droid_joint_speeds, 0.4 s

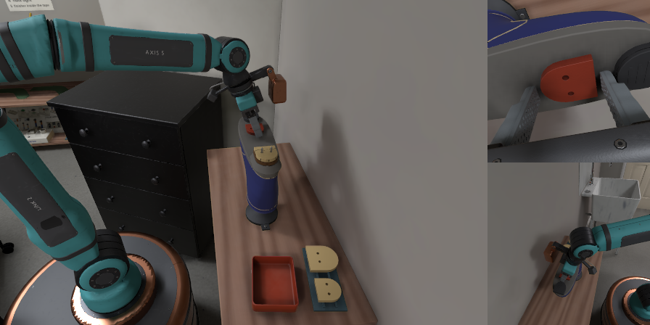R joints -21 -14 116 -9 60 26, 555 159 227, 33 -1 -94, 3 100 0, 65. Camera 389 -580 672, 14 78 -61, 98 -17 0

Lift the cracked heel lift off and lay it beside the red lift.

[0.11, -0.07, -0.08, 0.05, 0.13, -0.14, 0.41]
